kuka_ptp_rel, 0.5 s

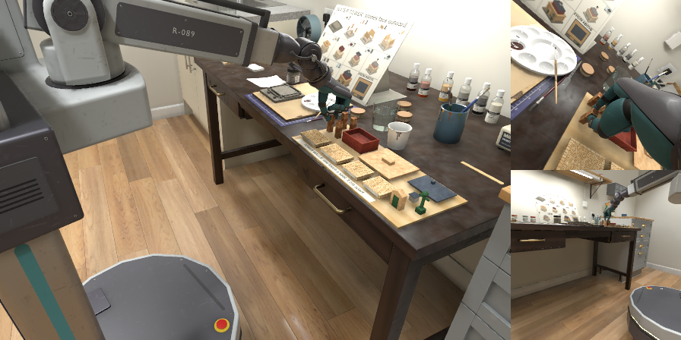R joints 17 73 43 1 -37 -1, 640 -158 817, 0 0 -100, 96 -27 0, 0, tips 15 39 121, 16 64 122, 7 35 85, -8 31 76, -17 31 68. Torso joints 667. Base. Camera -150 -777 1267, 53 65 -54, 77 -64 -2

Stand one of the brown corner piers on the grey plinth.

PTP_REL {A1 -0.79, A2 0.72, A3 -0.5, A4 -0.79, A5 -0.71, A6 1.26}
SET_thumb({thumb_x 0.0, thumb_y 1.4, thumb_z 0.3})
SET_index({index_x 0.4, index_y -1.1, index_z 0.0})
SET_middle({middle_x -0.1, middle_y -1.7, middle_z -3.9})
SET_ring({ring_x 0.3, ring_y -1.6, ring_z -6.0})
SET_little({little_x 0.5, little_y -0.8, little_z -6.2})
